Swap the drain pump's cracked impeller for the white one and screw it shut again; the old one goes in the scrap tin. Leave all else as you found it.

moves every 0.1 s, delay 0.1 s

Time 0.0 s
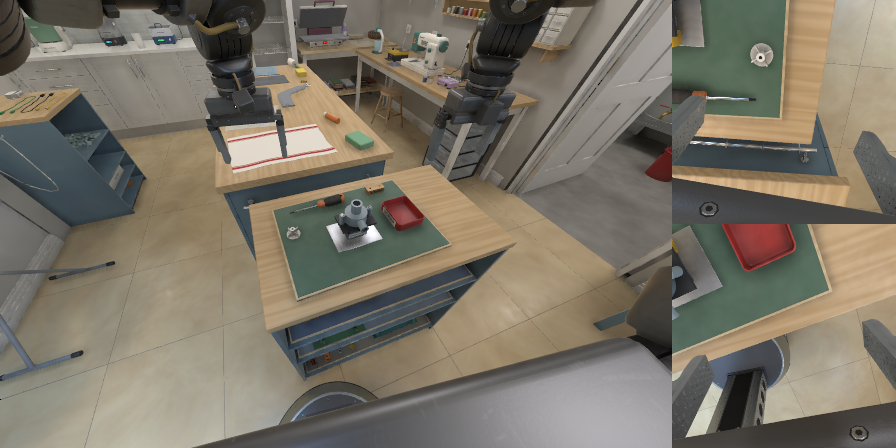C548 R565566362500600500598500519110e599491310 L455566359500600500402500481110e432495298 E489548

hold
E491499
E470496
E438493
E405489
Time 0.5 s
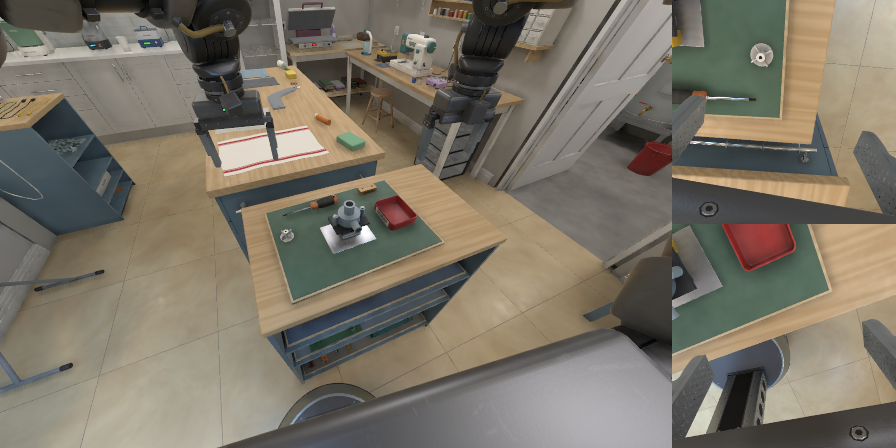C547 R551566368500600500595500530110e590491320 L441566354500600500404500470110e425495291 E483547

E377486
E360483
E354483
E361484
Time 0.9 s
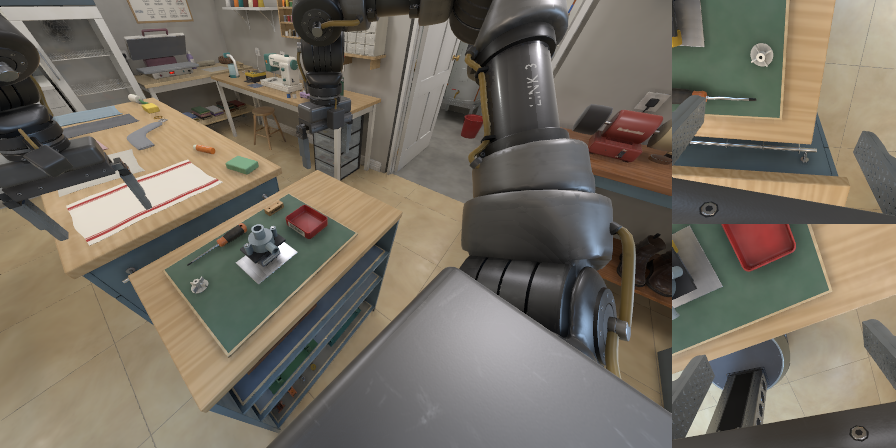C543 R469568374500600500565500576110e528493354 L383567303500600500435500424110e403497242 E450543

E379486
E407489
E443493
hold
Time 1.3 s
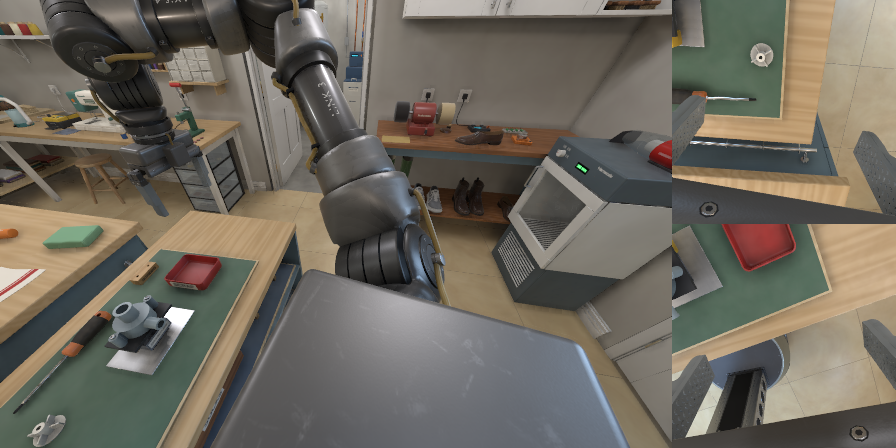C540 R409569346500600500526500597110e470494354 L362569246500600500474500403110e407498199 E425540

hold
hold
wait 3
E501500
E513502
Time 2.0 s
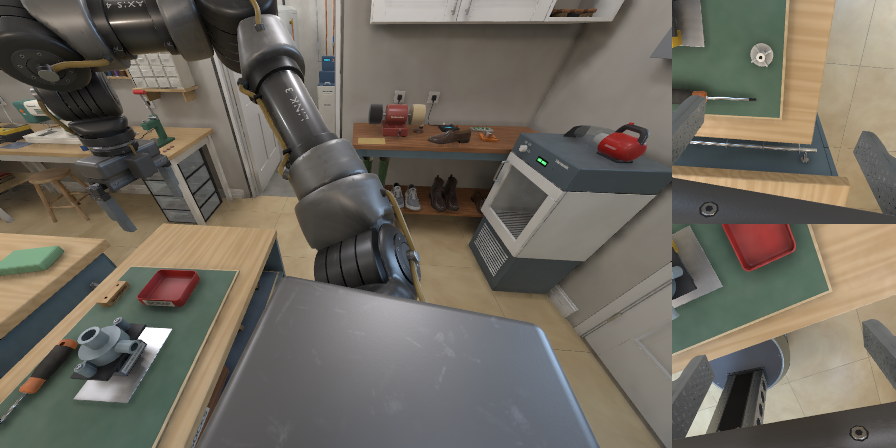C540 R404569343500600500522500597110e466494353 L361569241500600500478500403110e408498196 E423540

E537505
E569509
E602513
E629516
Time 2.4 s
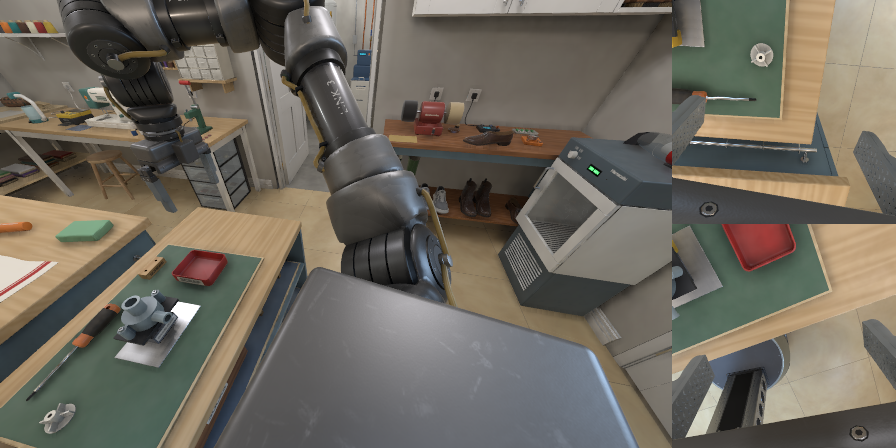C542 R434568362500600500545500590110e496493357 L368568273500600500455500411110e403497218 E436542

E647519
E654520
E651520
E636518
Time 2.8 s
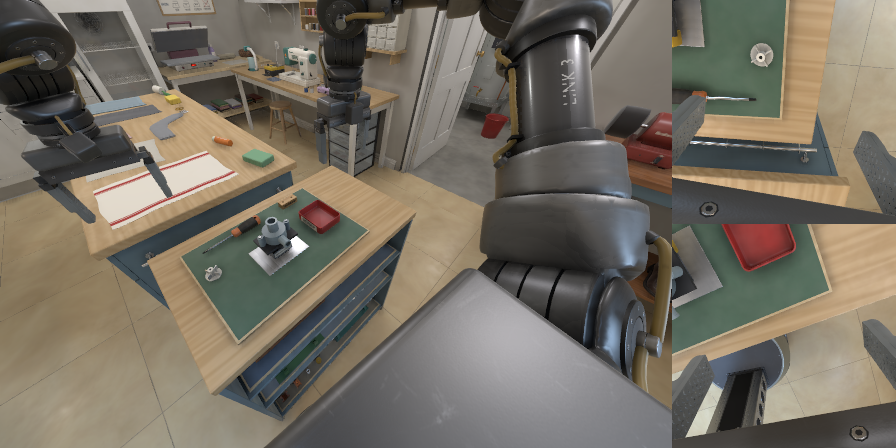C546 R527566374500600500589500545110e574491333 L421566343500600500411500455110e416496278 E473547

E612514
E580510
hold
hold
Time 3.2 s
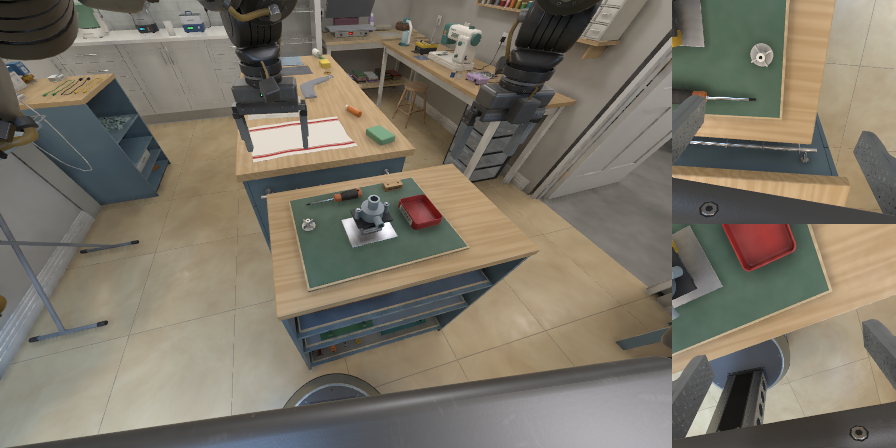C549 R582565352500600500600500506110e609490296 L473565364500600500400500494110e442495307 E496550

hold
hold
hold
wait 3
B500500496
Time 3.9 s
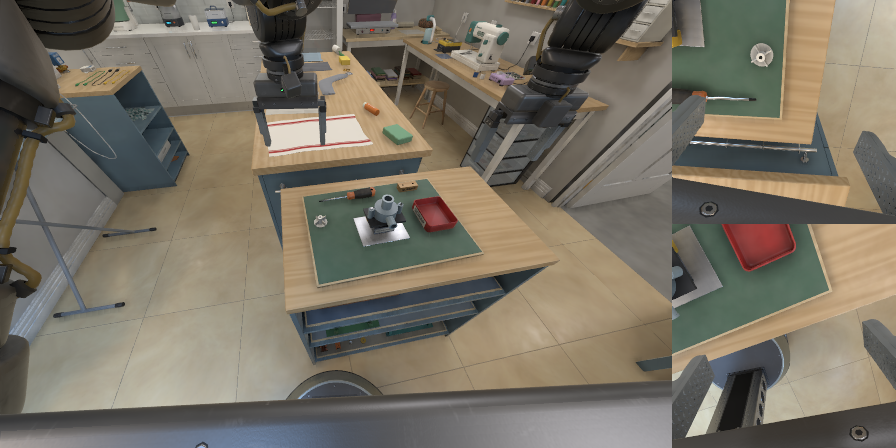C550 R585565350500600500600500504110e611490293 L476565365500600500400500496110e444494308 E498550

B500500489
B500500481
B500500474
R502500499 B500500468
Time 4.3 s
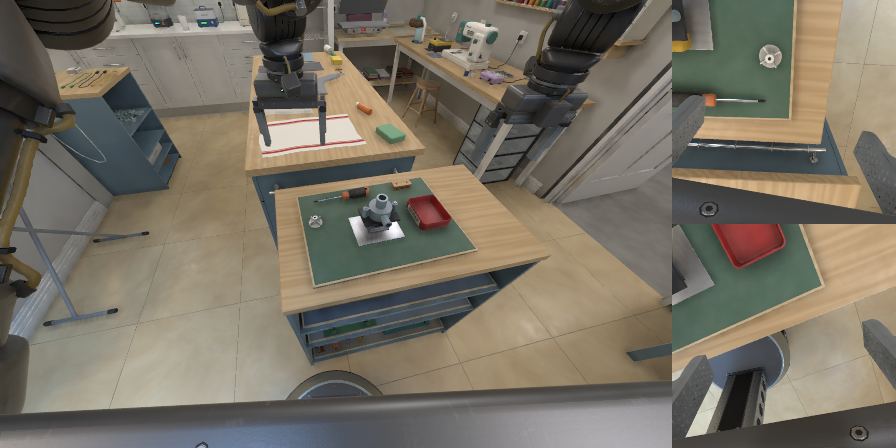C550 R585565350500600500600500504110e611490293 L476565365500600500400500496110e444494308 E498550

L502500500 B500500462
R501500499 B500500456
B500500450
B500500444
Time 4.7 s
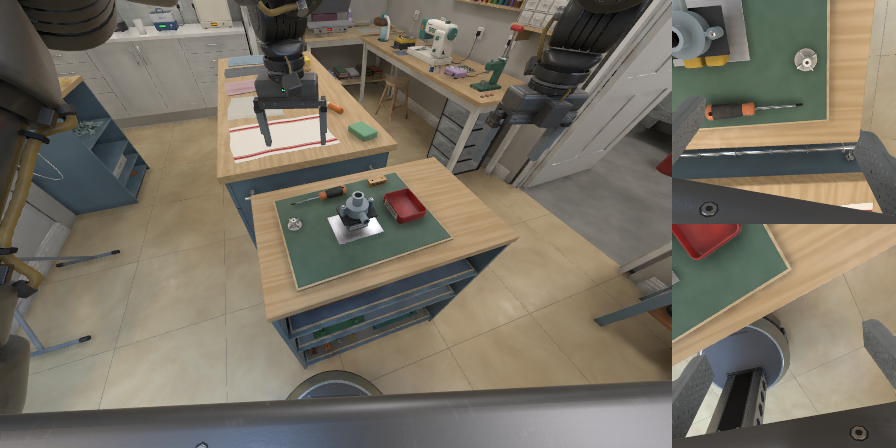C550 R585565350500600500600500504110e611490293 L476565365500600500400500496110e445495308 E498550

L501499499 B500500439
R501499499 B500500434
B500500430
B500500426
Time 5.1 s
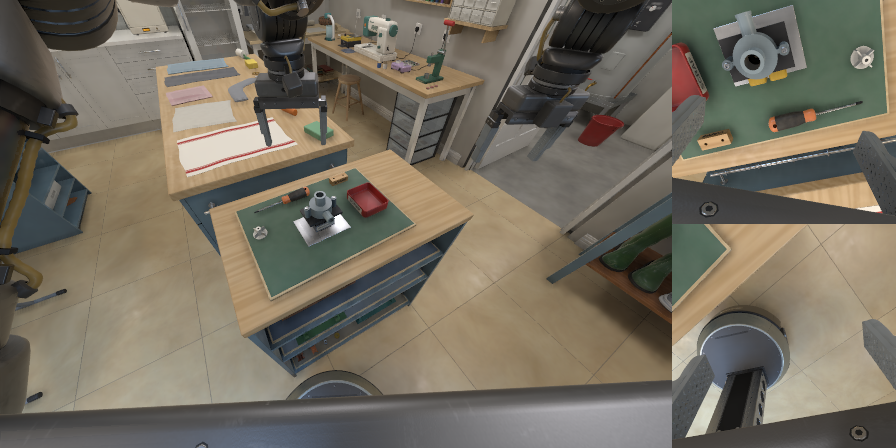C550 R586565350500600500600500504110e611490293 L476565365500600500400500496110e445495308 E498550

R501500499 B500500424
B500500420
L500500500 B500500417
B500500417
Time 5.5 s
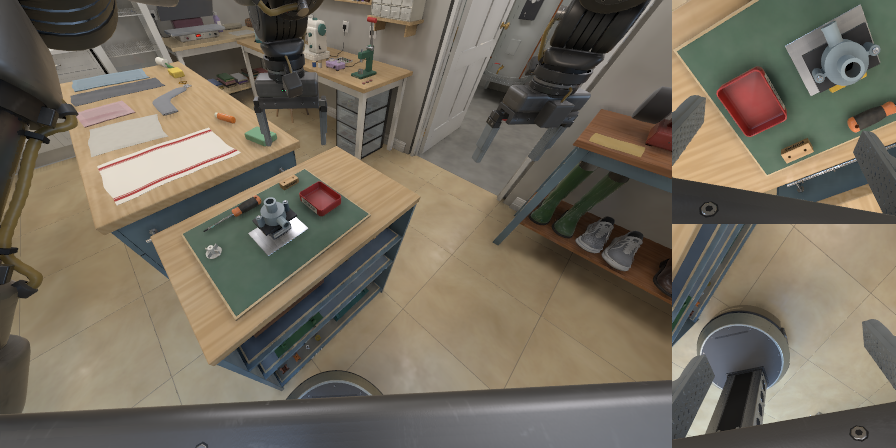C550 R586565350500600500600500504110e612490293 L476565365500600500400500496110e445495308 E498550

L501500499 B500500415
B500500415
B500500414
B500500414
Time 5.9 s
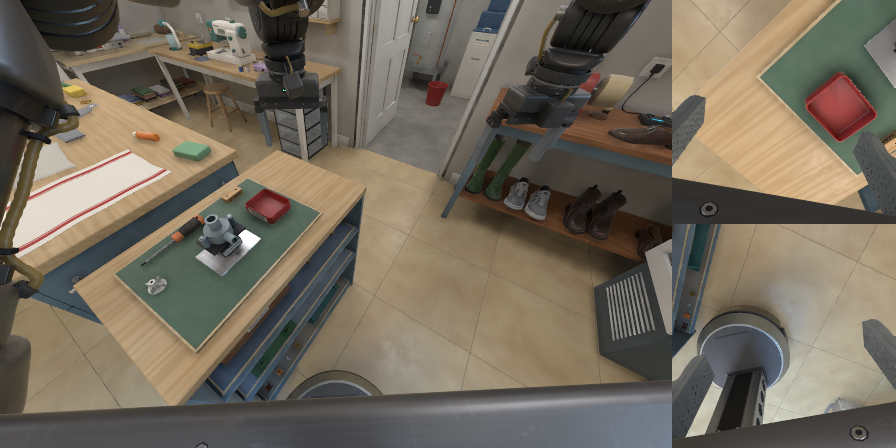C550 R586565350500600500600500504110e611490293 L476565365500600500400500496110e445495308 E498550

B500500415
B500500418
B500500421
B500500422
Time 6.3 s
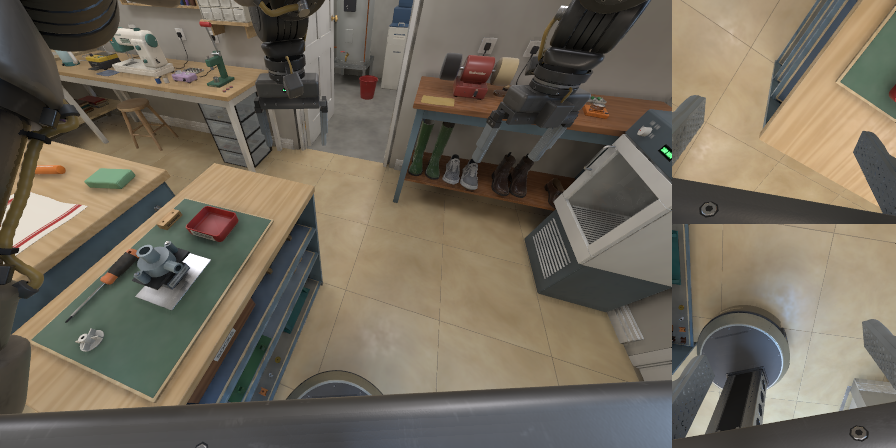C550 R586565350500600500600500504110e611490293 L476565365500600500400500496110e445495308 E498550

B500500426
B500500430
B500500435
L499499500 B500500440
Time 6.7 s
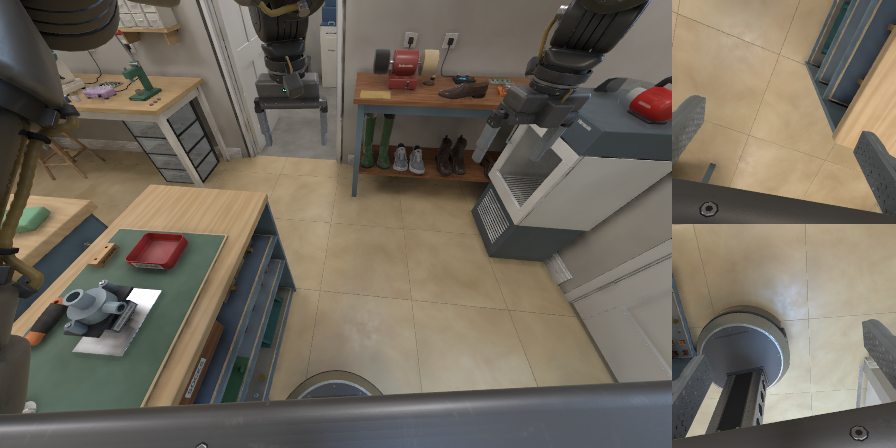C550 R586565350500600500600500504110e611490293 L476565365500600500400500496110e445495308 E498550

R498499500 B500500444
L498500500 B500500450
B500500456
R499500500 B500500463
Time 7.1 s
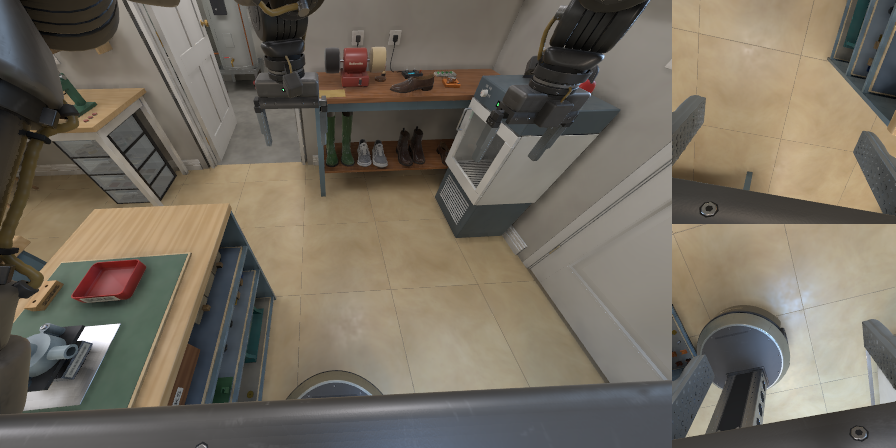C550 R586565350500600500600500504110e611490293 L476565365500600500400500496110e444495308 E498550

B500500470
L498500499 B500500476
R498500500 B500500482
R498500501 B500500489
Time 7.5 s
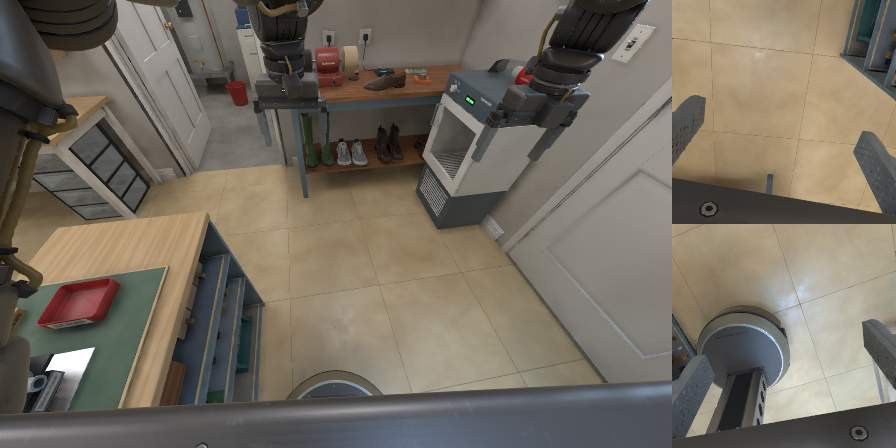C550 R585565350500600500600500504110e611490293 L476565365500600500400500496110e444495308 E498550

L499499500 B501500497
B509500503
B522500508
B536500513
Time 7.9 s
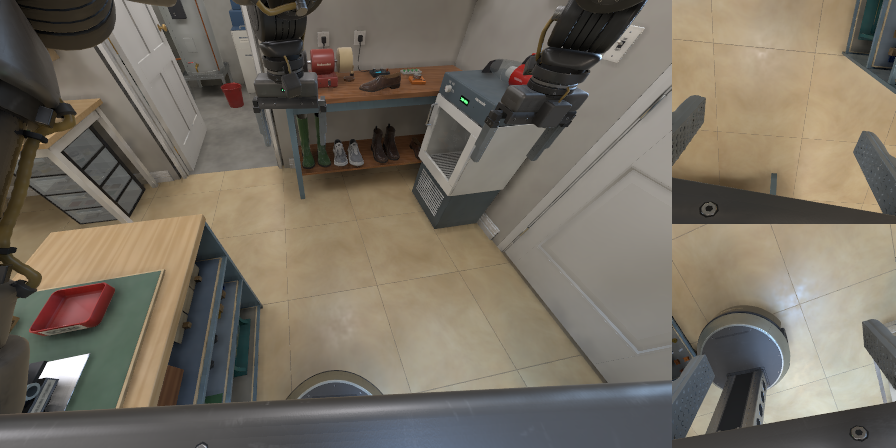C549 R585565350500600501600500504110e611491295 L476564365500600501400500496110e444495310 E498550

R499503506 B547501517
L499504506 B555501521
B558501521
B558501520
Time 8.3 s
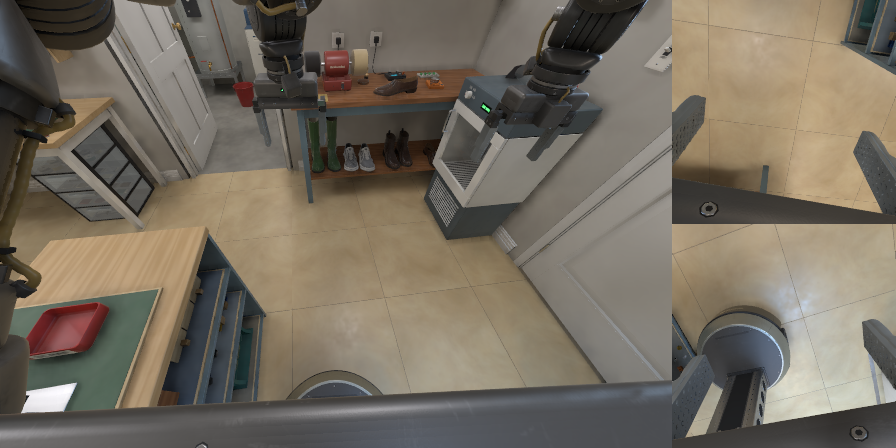C550 R585565350500600500600500504110e611490293 L476565365500600500400500496110e444494308 E498550

L499499498 B552501518
B544501515
B533500511
L501498497 B519500506
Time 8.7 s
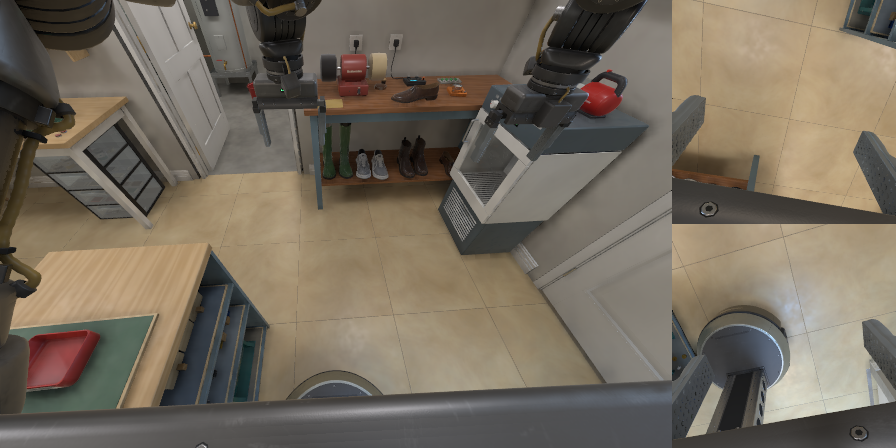C550 R585566350500600499600500504110e611490292 L476566365500600500400500496110e444494307 E498550

B506500504
B500500508
B500500515
B501500523
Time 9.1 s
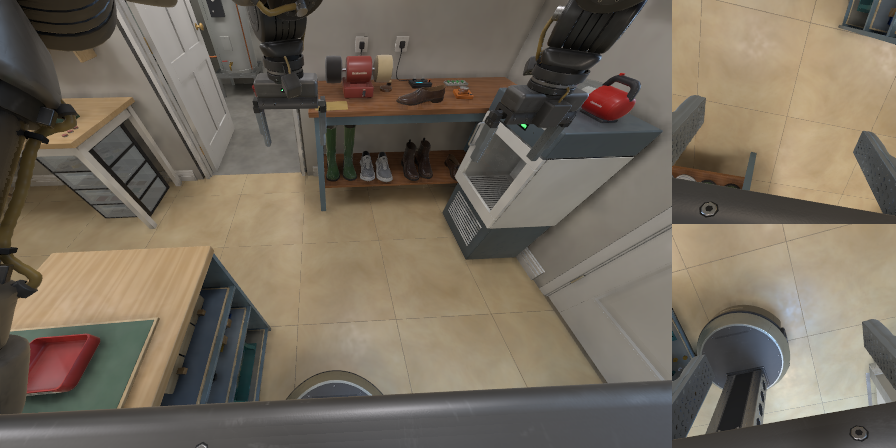C549 R585565350500600500600500504110e610490294 L476565365500600500400500496110e444495310 E498550

R497501504 L497502503 B501500532
B501500540
L498500500 B502500547
R499498498 B502500553
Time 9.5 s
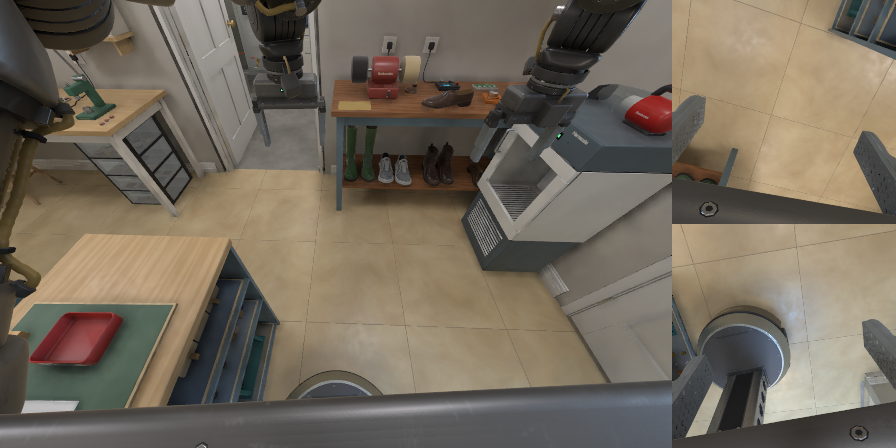C550 R585565350500600500600500504110e611490293 L475565365500600500400500496110e444494308 E498550

R499499499 L499499498 B502500560
B503500565
B503500571
R498500501 L498500501 B503500574
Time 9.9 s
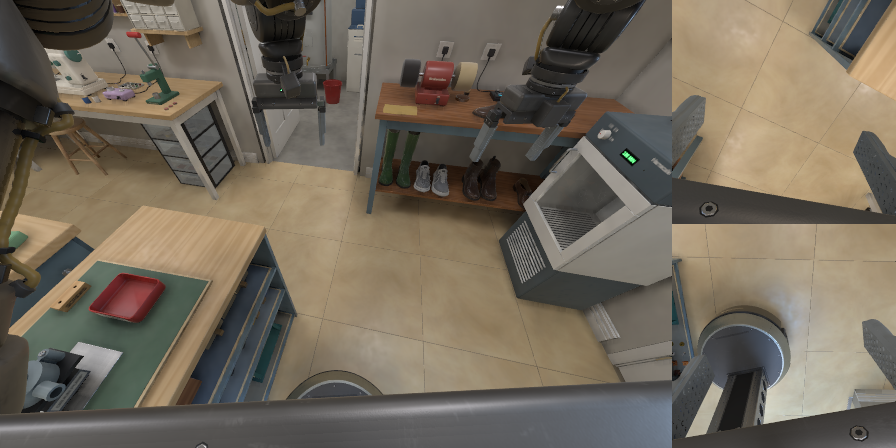C550 R585565350500600500600500504110e610490293 L475565365500600500400500496110e443494308 E498550

B503500578
B503500581
B503500583
B503500583
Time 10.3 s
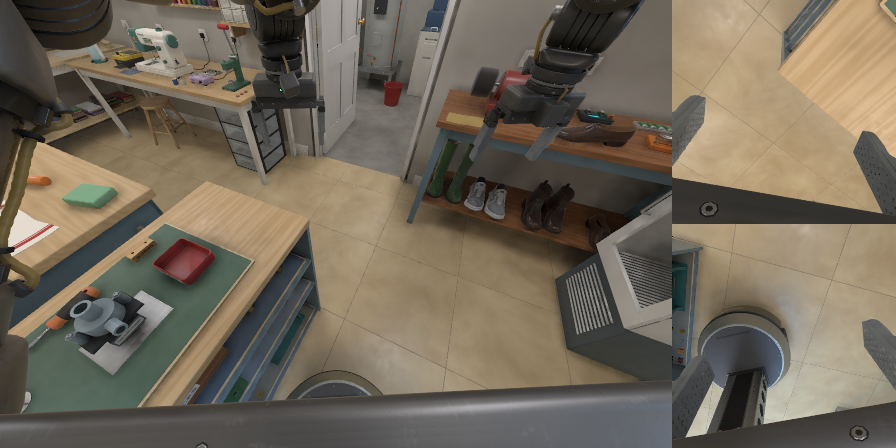C550 R585565350500600500600500504110e611490294 L475565365500600500400500496110e444494308 E498550

B504500585
B504500584
L499500499 B503500583
B503500581
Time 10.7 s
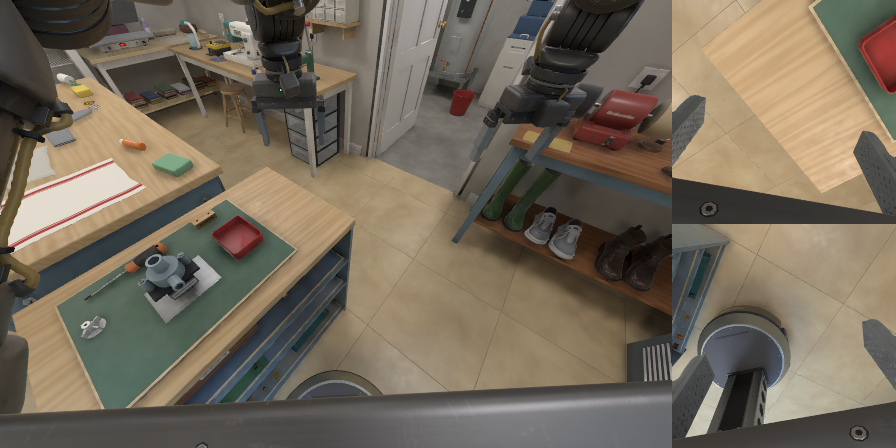C550 R585565350500600500600500504110e610490293 L475565365500600500400500496110e443494308 E498550

B503500576
B503500571
B503500567
B503500563
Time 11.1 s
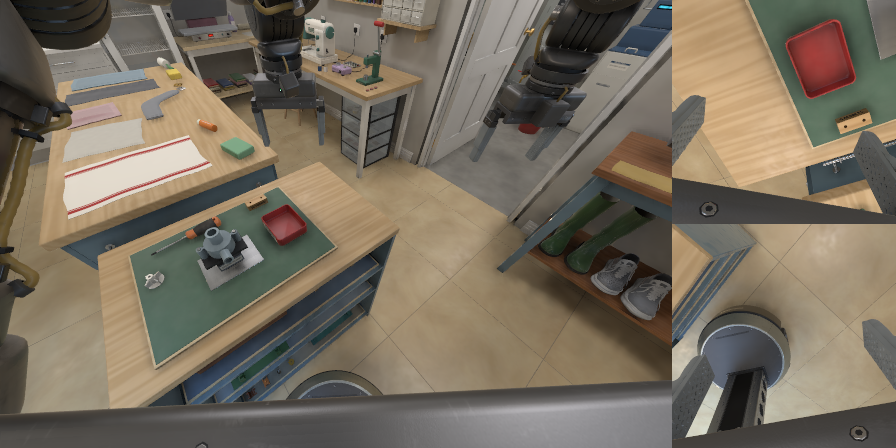C550 R585565350500600500600500504110e611490294 L475565365500600500400500496110e443494308 E498550

L501500500 B502500557
B502500550
R501499499 B502500542
B502500534
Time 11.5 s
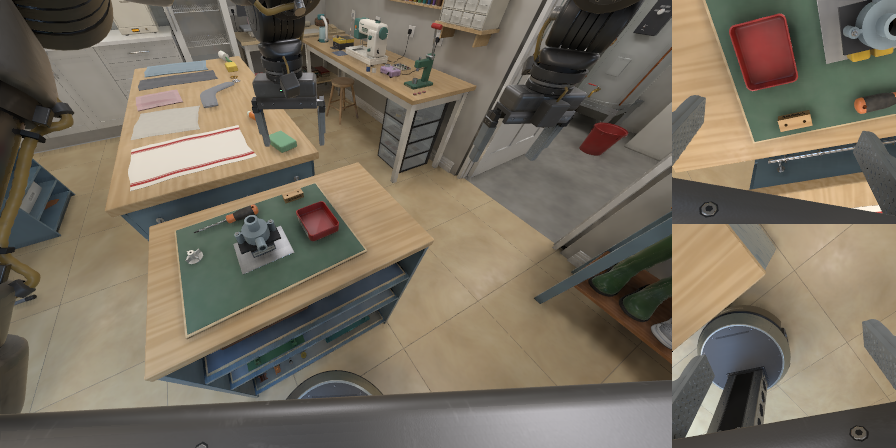C550 R585565350500600500600500504110e611490293 L475565365500600500400500496110e444494308 E498550

R502500499 L502499500 B501500526
B501500519
R501500499 B500500510
R501500499 L501500499
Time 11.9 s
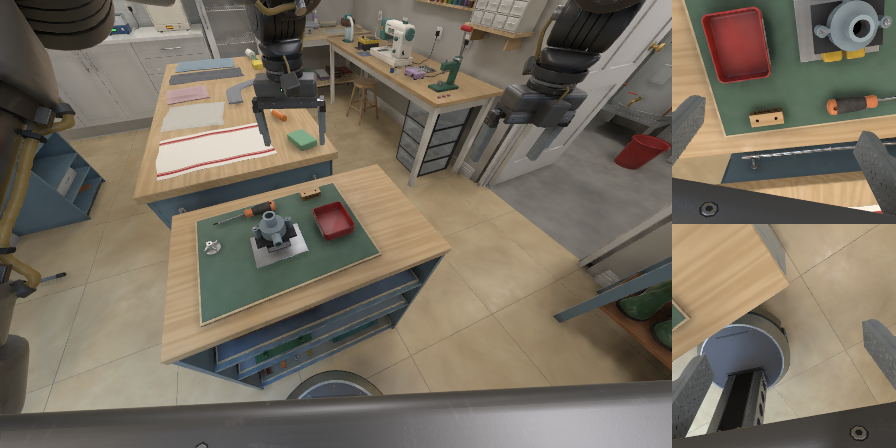C550 R585565350500600500600500504110e611490293 L475565365500600500400500496110e444494308 E498550

hold
hold
hold
hold
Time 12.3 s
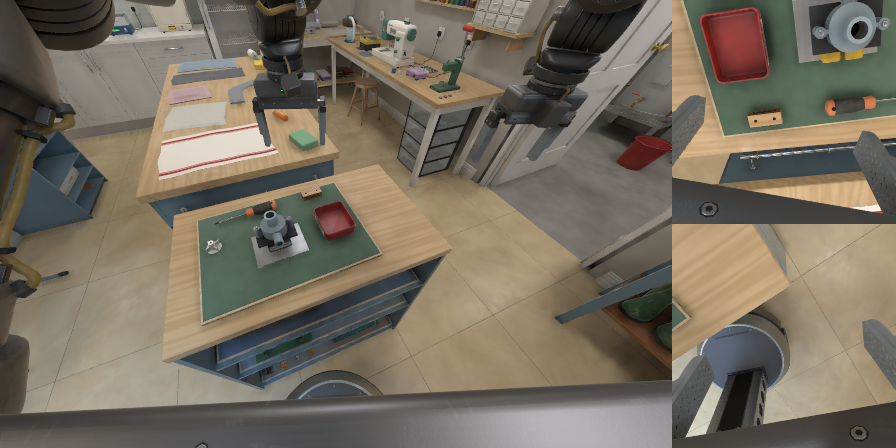C550 R585565350500600500600500504110e611490293 L476565365500600500400500496110e444495308 E498550

hold
hold
hold
R494500497501489502460 L494505501500506500460
R487499495503477505460 L486510504500512500460
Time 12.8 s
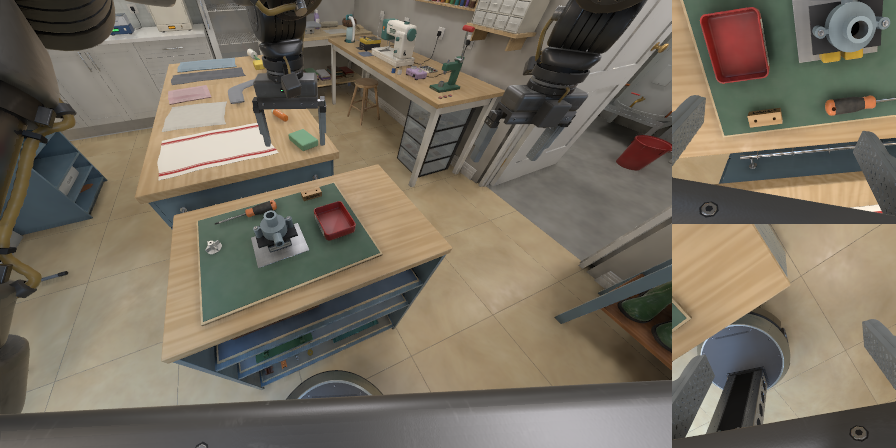C550 R585565350500600500600500505110e611490293 L476565365500600500400500497110e443495309 E498550

R480499492504465508460 L477517506501519499460
R476498490505459509460 L472520507501523499460
R475499489505456509461e511501491 L470523508501526499460
R475499489505455510500e509502493 L469524509501527499466
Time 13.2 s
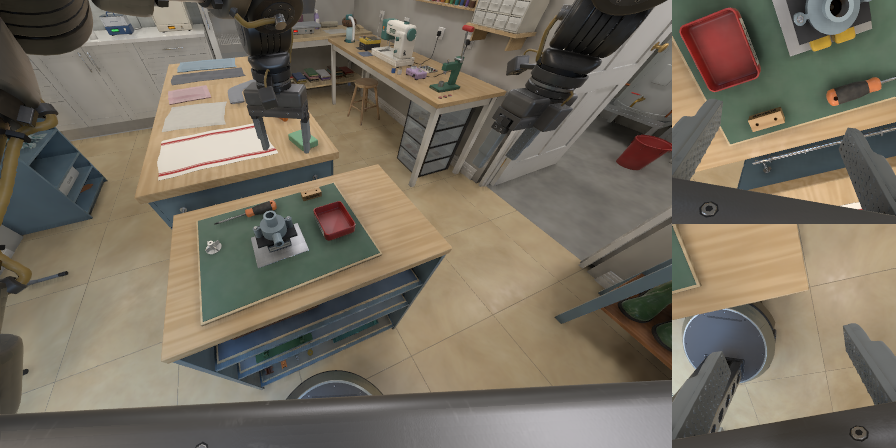C550 R577565347489599503586508551071e617491289 L467572367501600501403501523073e433496311 E498550

R475499489506455510500e512509497 L469524509501527499500e471513507
R475498489508455510500e514512498 L468524508501527499500e471518509
R475498489511456509500 L469524509501528499500e473518508
R475498489513457509500 L468524508501528499500e475518507
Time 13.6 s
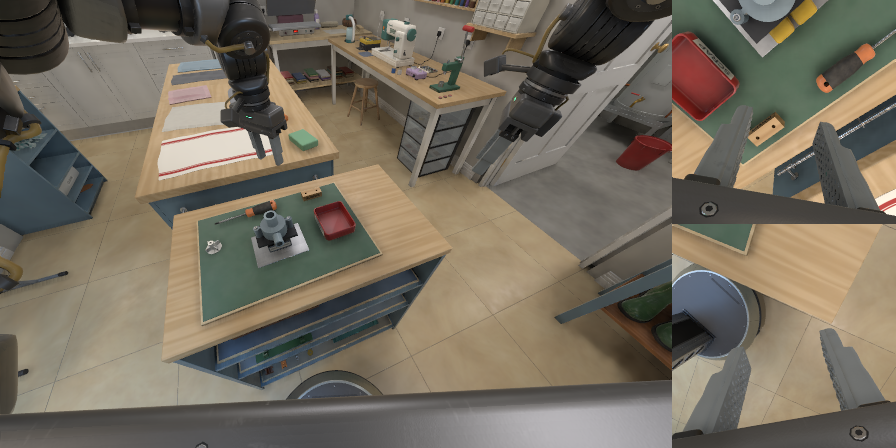C550 R567564342475597501539509591053e621495288 L455582371503600501418502557046e422502313 E498550

R475498489515458510500 L468523508501528499500e475519506
R475498489515458511500 L468523508502527499500e476518505
R475498489516458511500 L470525508502527499500e477520505
R475498489517458510500 L472528508502525500500e480523506
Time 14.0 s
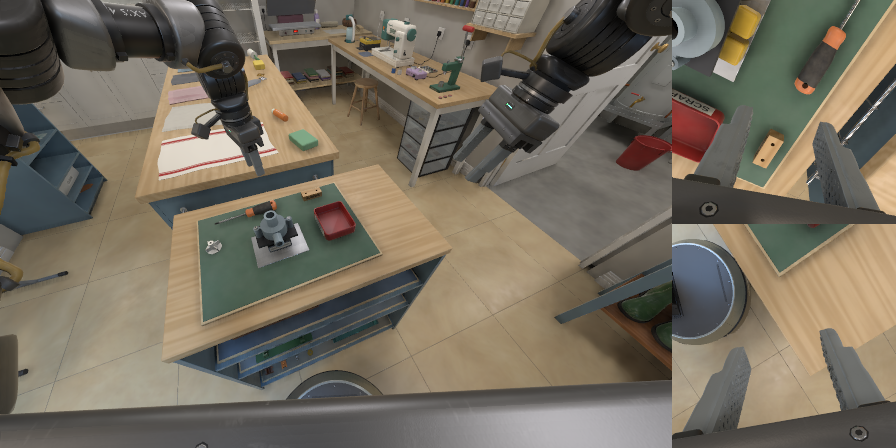C550 R557564338461592501482491598053e625498286 L442591374505600502445501584046e413510316 E498550

R475498489519459510500 L478532506501519500500e484526507
R475498489522460510500 L485535505501514500500
R476497489523462510500 L493538502
R477497489524463510500 L498539501
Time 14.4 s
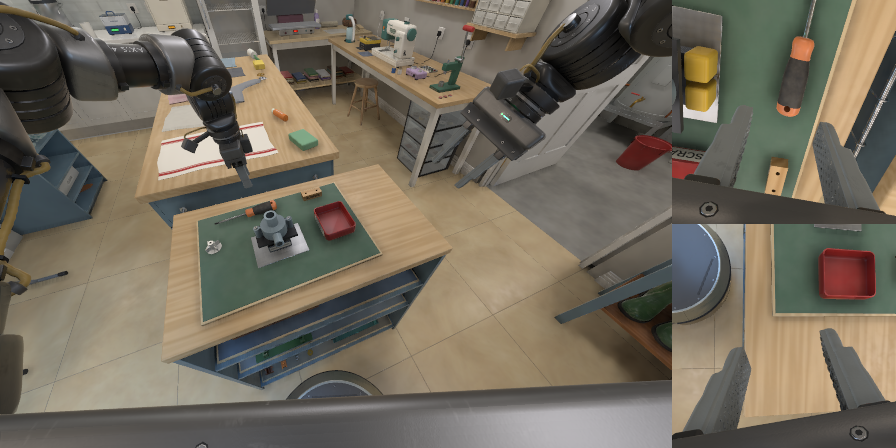C550 R548563334449586501437462568053e629501285 L434604376506600502467500595046e408519318 E498550

R477497489525463511500 L501538500
R477498490524464511500e506509501 L500534500500500500500
R480498491520470509500 L500527500e497522505
R485498493515478506500 L500519500e497518503
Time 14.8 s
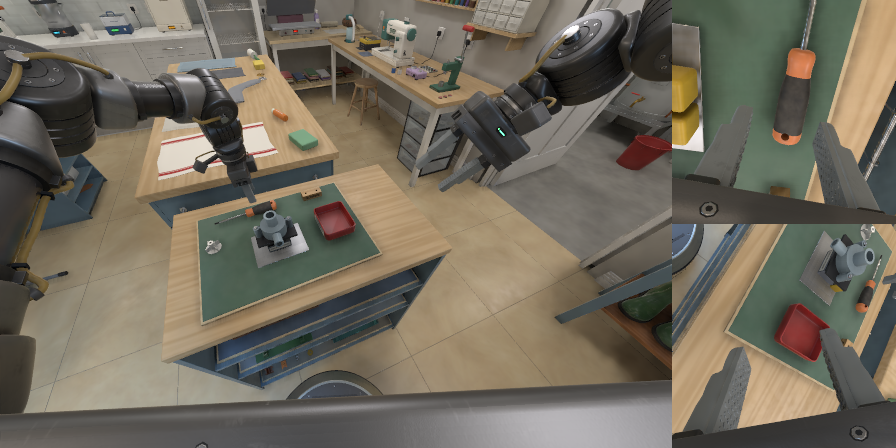C550 R538562330437578499423438516053e631505286 L434618377506600502468500595046e407529321 E498550

R492499495509487504500 L500511500
hold
hold
hold
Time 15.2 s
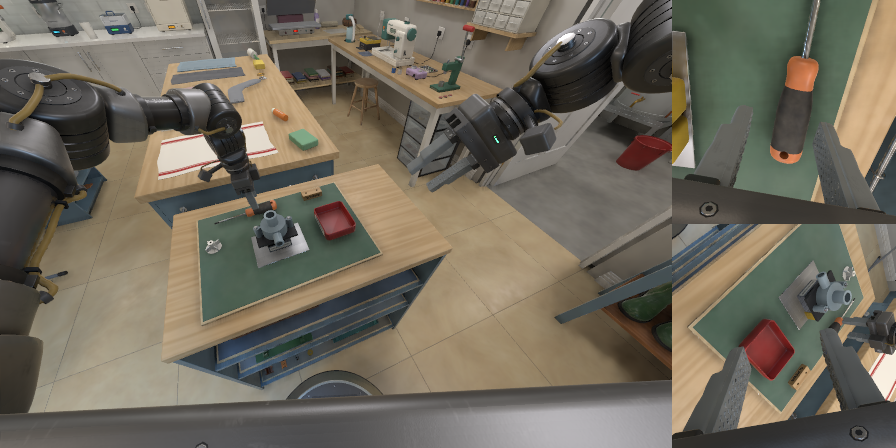C550 R536562328434575497425434496053e631506286 L434622377506600502468500595046e407531321 E498550

hold
hold
L504509506500497500496
L508518511500494500500
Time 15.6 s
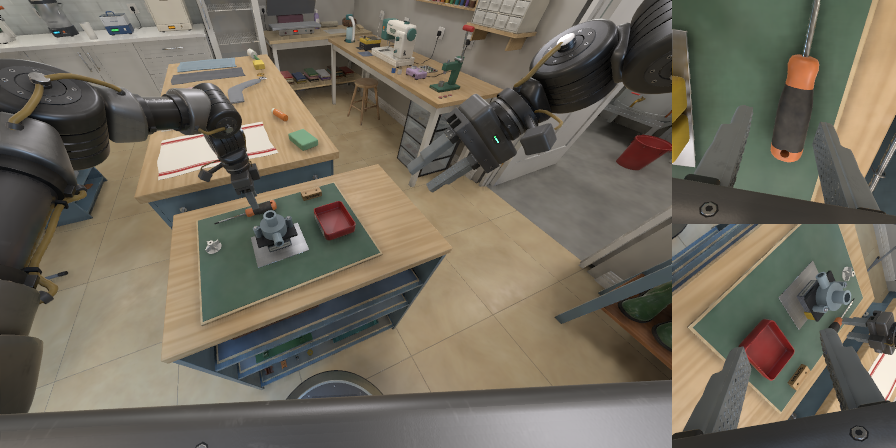C550 R536562328434575497425434497053e631506286 L434622377506600502468500595046e408532322 E498550

L508525512500494500500
L505525508
L502524503
L501521500
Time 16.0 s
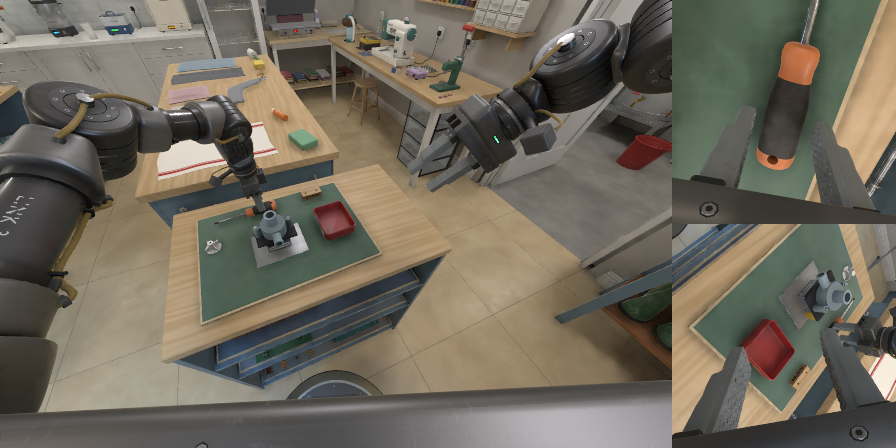C550 R535562328434575497425434497053e631506286 L437631381506600502462500592042e413540324 E498550

L500513500
hold
hold
R500500500 L500499500500499500460
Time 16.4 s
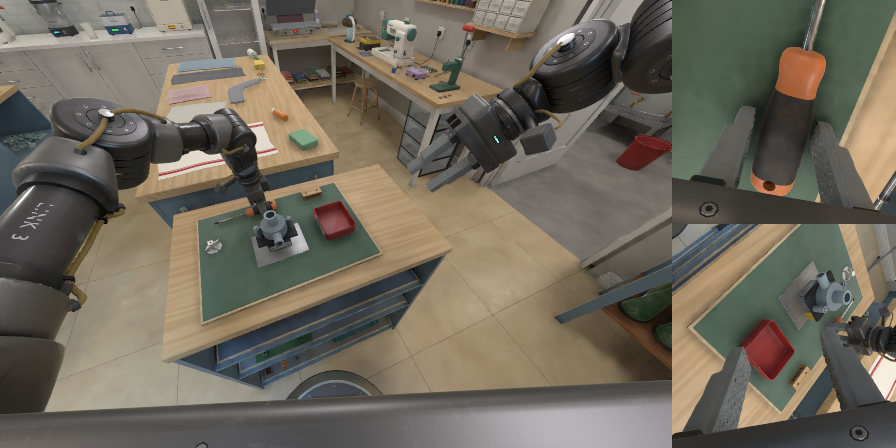C550 R536562328434575497425434497053e631506286 L437636381506600502462500592042e414543324 E498550

L500499500500499500460
L500500500500500500460
hold
hold
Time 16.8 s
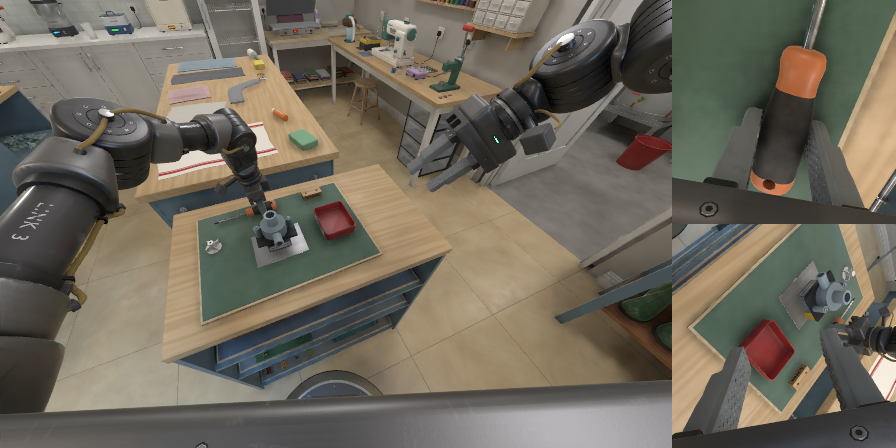C550 R535562328434575497425434497053e631506286 L437636381506600502462500592032e414543325 E498550

hold
L500486500
L499470499
L499453499
L499445498
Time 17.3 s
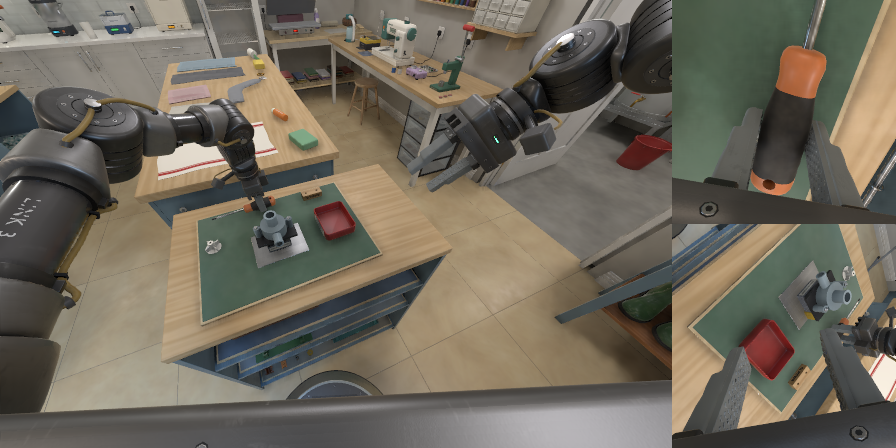C550 R535562328434575497425434497053e631506286 L437626381506600502462500592032e412536323 E498550

L499441499
L500442499500500500500e504461492
L502442498500500499500
L507445493501501497500
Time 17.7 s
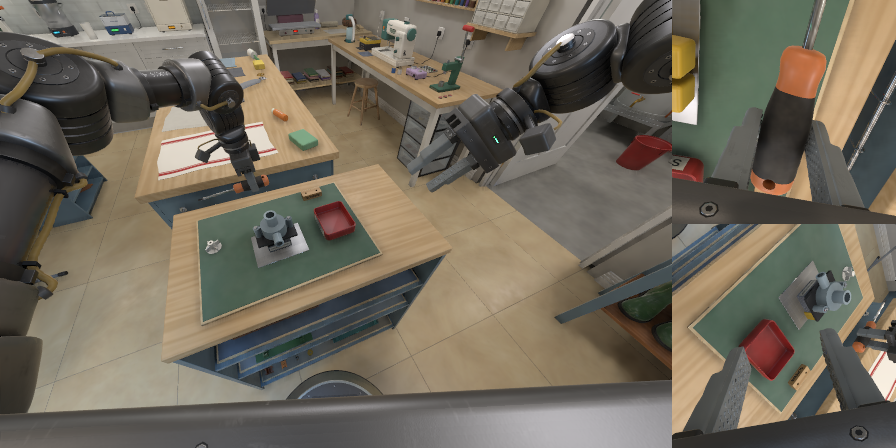C550 R535562328434575497425434497053e631506286 L437603380506600503462500592032e412522320 E498550

L519458481501504492500
L532472469502506488500
L540484461503507484500
L543490459504507483500e455505484
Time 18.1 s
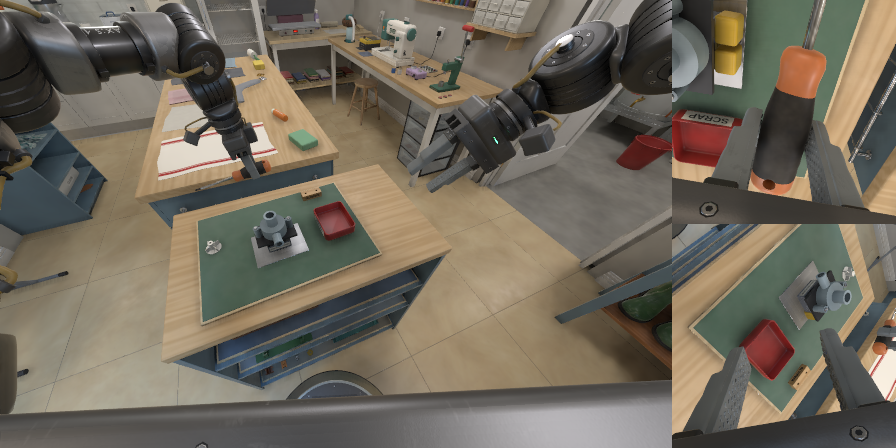C550 R535562328434575497425434497053e631506286 L448591370520598505468502595032e400515314 E498550

L544492459504507482500e460511486
L546492458503508482500e466514488
L546492458503508482500
R498500500 L546492457503508482500
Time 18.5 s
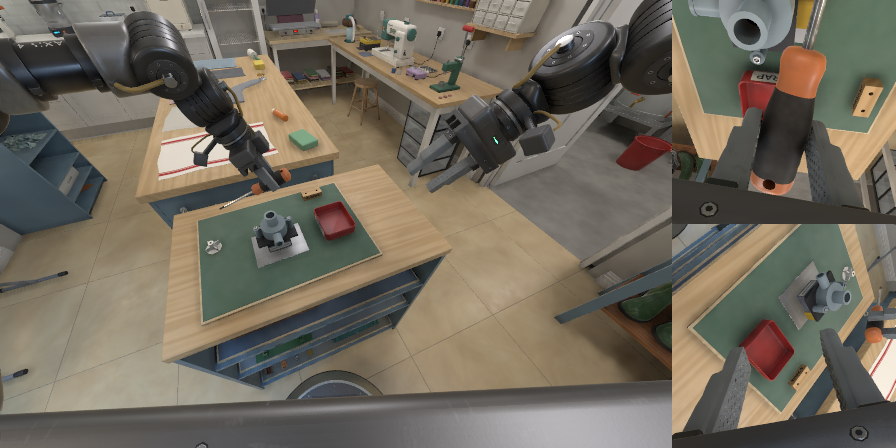C550 R535562328434575497425434497053e631506286 L465587354543590507478503598032e387520309 E498550

R486503499 L546492457503508481500
R471507498 L545492458503508481500
R456510498 L544491458504508482500e489520499
R447513498 L542491459504507483500e494518501
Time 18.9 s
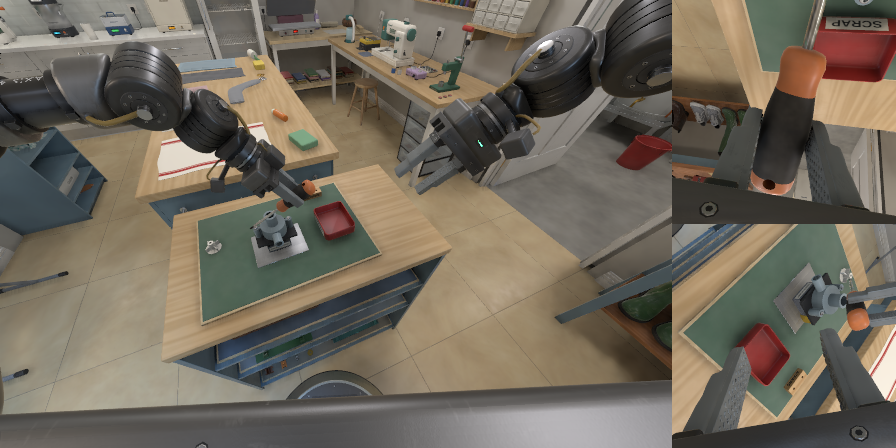C550 R526564328434575497425434497053e625504292 L483584338563577506489502599032e381528308 E498550

R443513498 L535492466503506485500
R445513497e456493532 L526495474501505489500
R454510498 L515497485500503493500
R466508498
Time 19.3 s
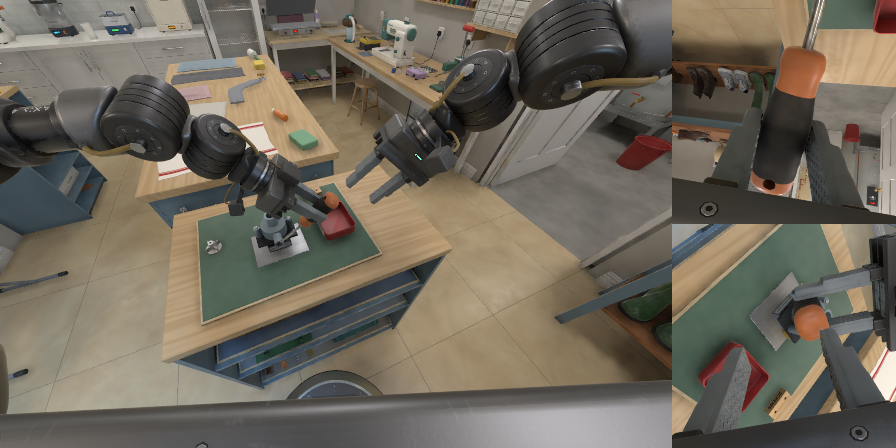C550 R505569327434575497425434497053e609502305 L493582327575566503496500600032e381533309 E498550

R482504499
hold
R500500500
hold
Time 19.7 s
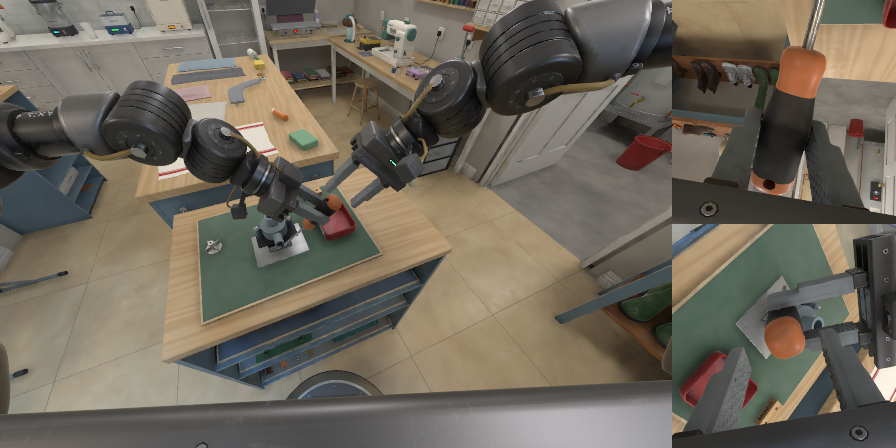C550 R500570327434575497425434497053e605502307 L494582327575566503496500600032e380534309 E498550

hold
hold
B500500501
B500500510
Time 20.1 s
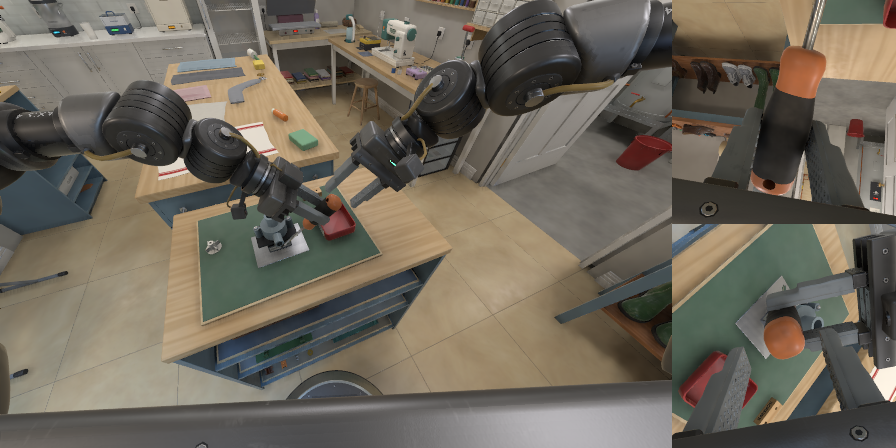C550 R500570327434575497425434497053e605502307 L494582327575566503496500600032e381534309 E498550

B500500526
B500500545
B500500558
R496499500 L496500500 B500500565
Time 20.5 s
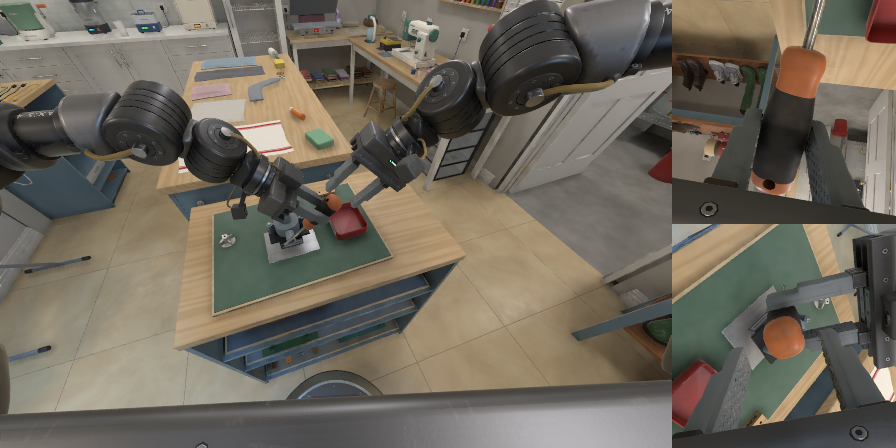C550 R500570327434575497425434497053e604502307 L493582327575566503496500600032e380534309 E498550

R497499499 B500500564
L500499499 B500500557
R502500499 B500500546
B500500530
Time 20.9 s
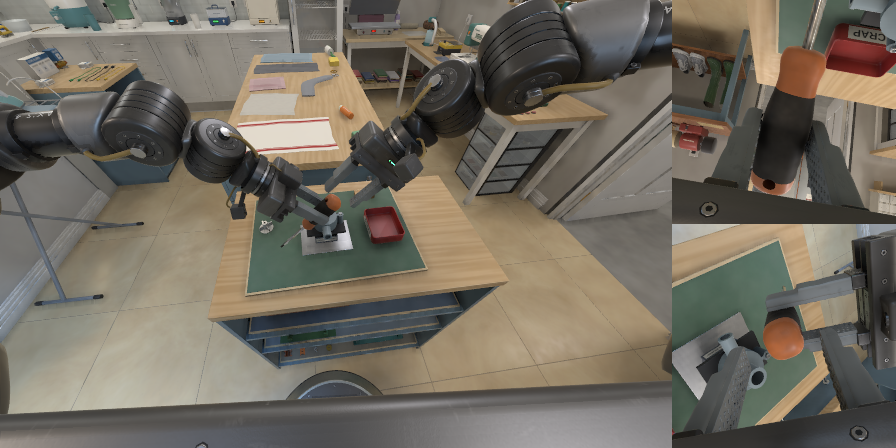C550 R500570327434575497425434497053e605502308 L493582327575566503496500600032e381534309 E498550

L502500500
R503500500 L503500500
hold
hold
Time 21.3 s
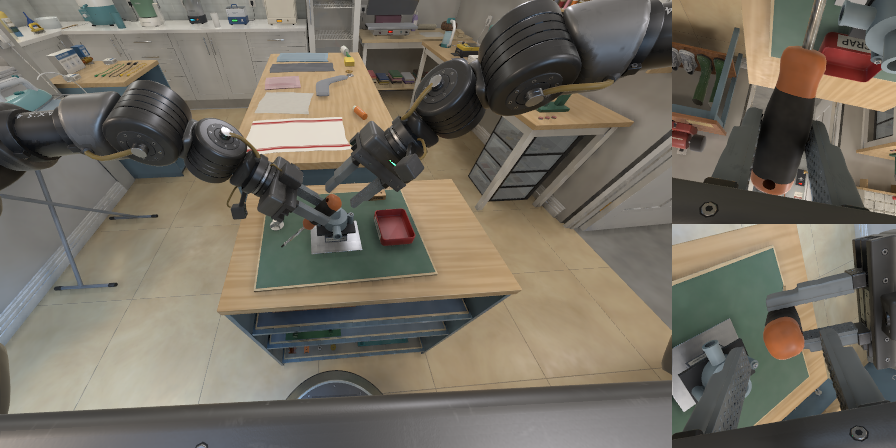C550 R500570327434575497425434497053e605502307 L494582327575566503496500600032e380534309 E498550

hold
hold
R493506499
R489513499
